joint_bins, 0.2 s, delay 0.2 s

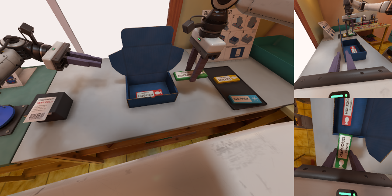R joints 110 59 -98 106 102 -96 -37, 436 -293 129, 0 -1 -100, 99 -11 0, 49. L joints 73 38 -65 59 -38 81 -81, 566 102 169, -9 -95 -31, -100 10 0, 20. Torso joints 329. Base. Head -14 54. Camera 141 -17 428, 57 -14 -81, -23 -97 0

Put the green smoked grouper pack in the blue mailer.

125 94 129 117 132 136 148 94 128 128 128 128 128 128 128 41 127 128 128 128 128 128
